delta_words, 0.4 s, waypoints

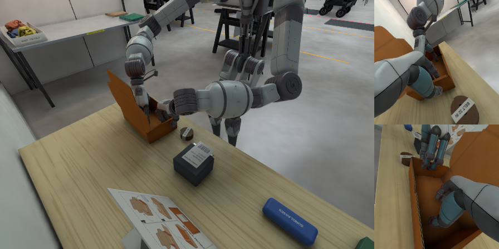R -226 620 757, 4 100 -1, 10 -1 -99, 62, tips 21 16 154, 30 99 155, 6 98 155. L -97 571 656, -8 99 15, 72 16 -68, 27, tips 21 -35 153, 29 -82 154, 6 -82 154. Base. Camera 643, -1 67 74, 100 2 0

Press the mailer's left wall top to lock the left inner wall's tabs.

R left 1 down 12 away 3 tipaway 1 open 1t499503500i500500500m500504502 L left 5 up 37 near 4 ccw 11 tipright 1 open 16t500509500i500491500m500491500 B500500500
